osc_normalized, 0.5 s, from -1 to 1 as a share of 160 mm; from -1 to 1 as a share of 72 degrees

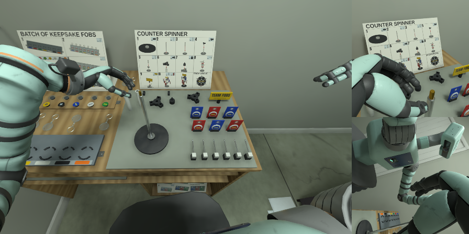R 313 -410 351, 14 58 -80, -56 71 43, 81, tips 13 -10 103, 18 89 104, 3 90 105. L 422 59 293, -12 -70 -71, -99 17 0, 22, tips 13 -22 105, 20 -57 105, 6 -57 105. Base. Head -10 48. Camera 109 -15 552, 60 -12 -79, -18 -98 1

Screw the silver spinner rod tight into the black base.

[0.000, 0.000, 0.000, 0.000, 0.000, 0.000, -1.00, 0.000, 0.000, 0.000, 0.000, 0.000, 0.000, 0.000, 0.000, 0.000, -0.023, -0.143, -0.192, 0.000, 0.000, 0.000, 0.44, 0.000, 0.000, 0.000, 0.000, 0.000, 0.000, 0.000, 0.000, 0.000, 0.000, 0.000, 0.000, 0.000, 0.000]
